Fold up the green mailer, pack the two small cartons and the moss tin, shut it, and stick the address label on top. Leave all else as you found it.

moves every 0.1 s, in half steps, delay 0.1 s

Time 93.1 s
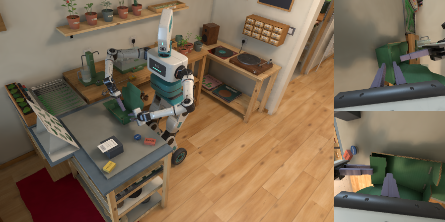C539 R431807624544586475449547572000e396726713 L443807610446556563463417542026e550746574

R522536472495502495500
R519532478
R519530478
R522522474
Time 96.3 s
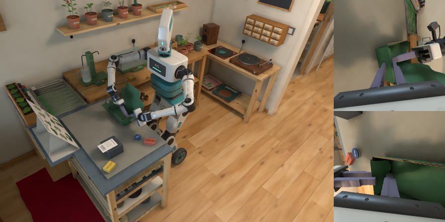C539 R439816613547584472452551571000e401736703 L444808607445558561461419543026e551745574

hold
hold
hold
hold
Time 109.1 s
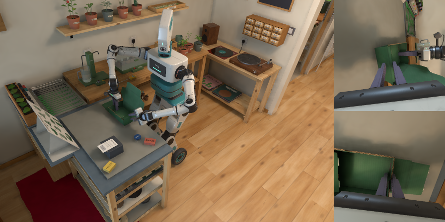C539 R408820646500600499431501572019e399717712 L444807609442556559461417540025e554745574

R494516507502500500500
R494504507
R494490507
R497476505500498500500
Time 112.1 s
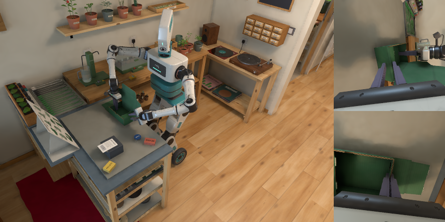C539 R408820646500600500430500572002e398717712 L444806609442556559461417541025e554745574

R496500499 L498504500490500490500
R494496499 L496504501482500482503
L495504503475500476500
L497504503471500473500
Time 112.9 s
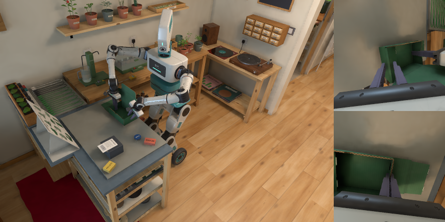C539 R407820646500600500430500572002e399717712 L443808610465587536440450562028e539726574

L498510502469500473500e419446535
L498512500469500473500e419452542
L503518497471500473500e420466546
L506524493471500471500e424482547
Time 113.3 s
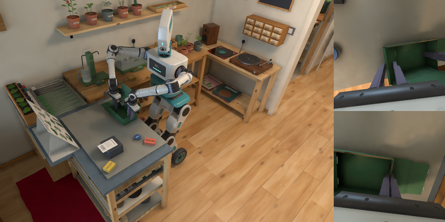C539 R407820646499600500430499572002e399717712 L443810610486598514432480570028e521715581

L508528492471500473500e428492548
L508528493477500476472
L505516497487500487500
hold
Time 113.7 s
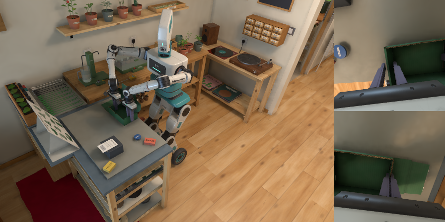C539 R407820646500600500430500572002e399717712 L444815609504600496430506572028e506712591

L502502498498500500500
hold
hold
hold
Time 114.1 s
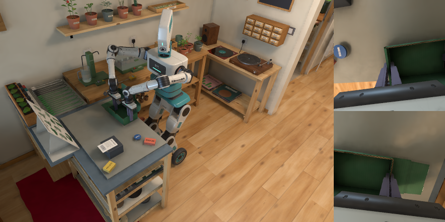C539 R407820646501600499430501572002e398717713 L444815609503600496430505572010e505712592

L502512498
L504522499
L504528499
L504532499
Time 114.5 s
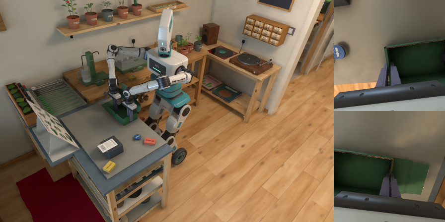C539 R407820646500600500430500572002e398717712 L444816609502600497430503572009e506713591

hold
L505534497
hold
hold
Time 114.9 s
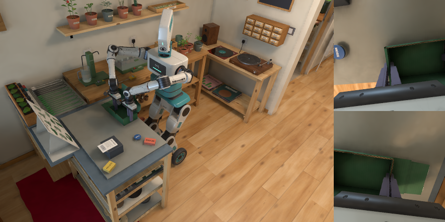C539 R407820646500600500430500572002e398718712 L444816609502600497430503572009e506713591

hold
R500496498500500500520
hold
hold
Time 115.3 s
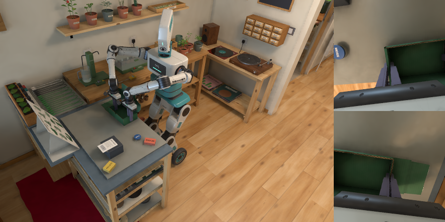C539 R407820646500600500430500572002e398718712 L444816609502600497430503572009e506713591

hold
hold
hold
R496488499503500497500
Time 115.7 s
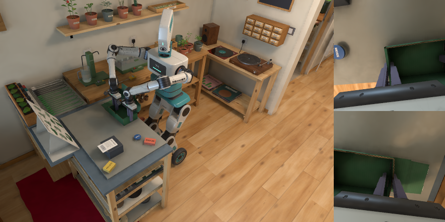C539 R408819646499600500430500572022e399717712 L444816609502600497430503572009e506713591

R495460497508500492500
R492428490509498488478
R491406486510494484500
R489416477499482477500
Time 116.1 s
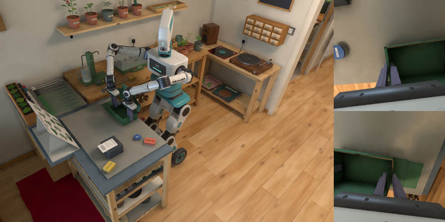C539 R406804645508600505429502570022e399714712 L444816609502600497430503572009e506713591

R492452461479464473500
R492480453465454472500
R492486451461450471500
R498490454458450475500
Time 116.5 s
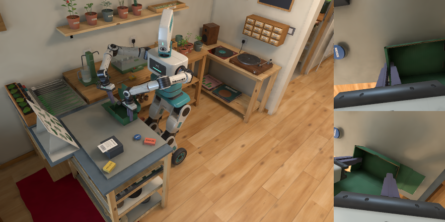C539 R406796637526596492415526546000e397718715 L444816609502600497430503572009e506713591

R505496458453454481500
R509500461447456488500e487536530
R514502464444458494500e488538536
R520502465444460496500e488552538
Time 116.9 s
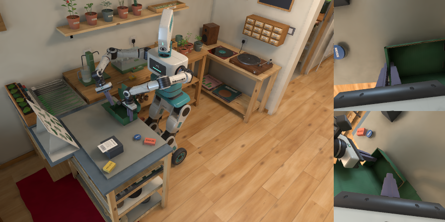C539 R408795629544585471411546500000e395727719 L444816609502600498430503572009e506713591

R519504467444462496500
R519504469442462495500
R519502471442460495500
R526502467444460496500
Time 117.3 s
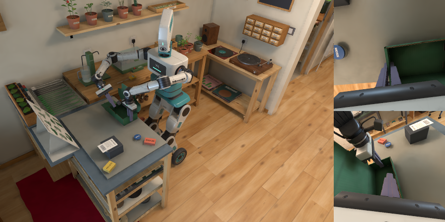C539 R413795622558566453420539455000e393740725 L444816609502600498430503572009e506713591

R537506461443460498500
R551510452445460500500
R568514443451462501500
R570516444461472502500
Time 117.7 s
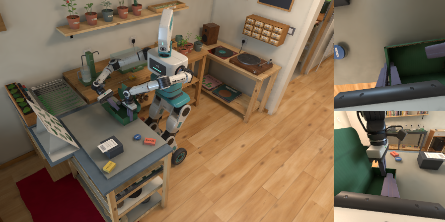C539 R423796613574544450440513421000e397754718 L444816609502600497430503572009e506713591

R557516455477484501500
R542516466491494502500
R535516469
R526518477500500500500
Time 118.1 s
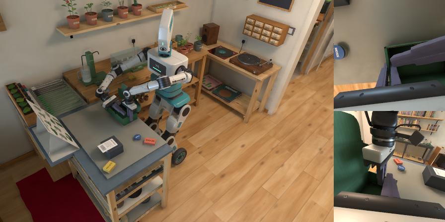C539 R436798604579538452449500414000e404761707 L444816609502600497430503572009e506713591

R511524486
R502526492
R499526496
R498528498
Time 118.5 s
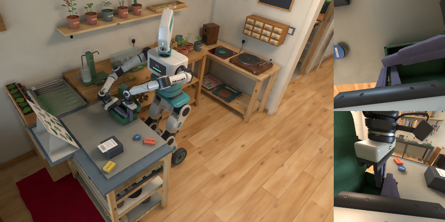C539 R439801602580537452449499414000e406763704 L444816609502600497430503572009e506713591

hold
hold
hold
hold
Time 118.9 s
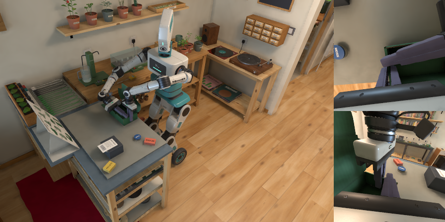C539 R439802601580536452449499414000e407764703 L444816609502600497430503572009e505713591

hold
R489506506
R483492511505504503500
R472490516507516506500e465480556
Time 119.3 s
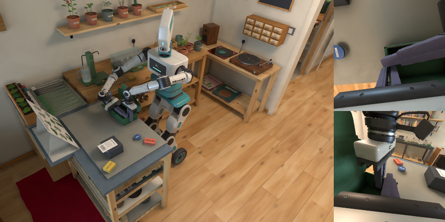C539 R439801602580537452449500414000e407763704 L444816609501600498430503572009e506713591

R467494519508526510500
R468504517510532510500
R470512516508530508500
R474522515505518505500
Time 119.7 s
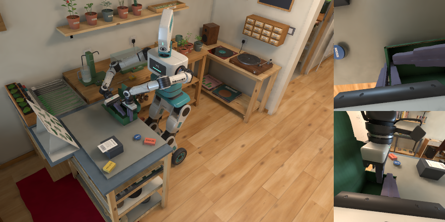C539 R432801607564546438430500428000e398758722 L444816609501600498430503572009e506713591

R477528509
R482522500
R486508491
R487502487
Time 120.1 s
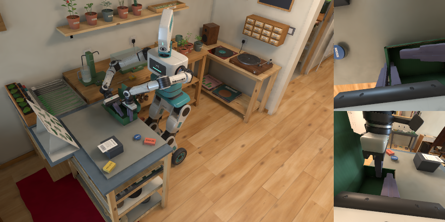C539 R428804608562547437428500430000e398759723 L444816609501600497430503572009e506713591

R487502487
hold
hold
R508496502498496498500
